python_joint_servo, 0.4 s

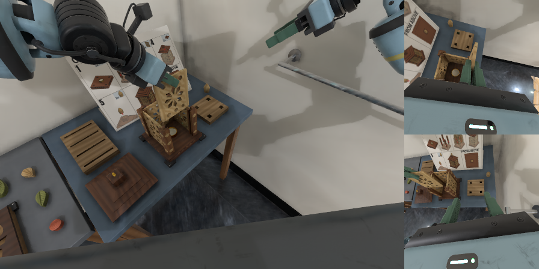R joints 93 46 -37 91 -93 85 -13, 605 -256 364, 45 55 -70, 76 -64 -1, 55. L joints 142 30 -116 106 -87 35 29, 550 22 294, 43 -51 -75, -77 -64 -1, 6. Torso joints 445. Base. Head -7 52. Camera 166 -10 551, 61 -7 -79, -12 -99 0
right.servo_j([1.630, 0.805, -0.642, 1.587, -1.631, 1.480, -0.221])
right.gripper.move(0.055)
left.servo_j([2.487, 0.516, -2.029, 1.855, -1.521, 0.618, 0.511])
left.gripper.move(0.006)
torso.move(0.445)
base.move(0.000, 0.000, 0.000)
head.move(-0.122, 0.908)

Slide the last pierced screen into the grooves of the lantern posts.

left.servo_j([2.471, 0.508, -2.039, 1.858, -1.558, 0.601, 0.539])
left.gripper.move(0.000)
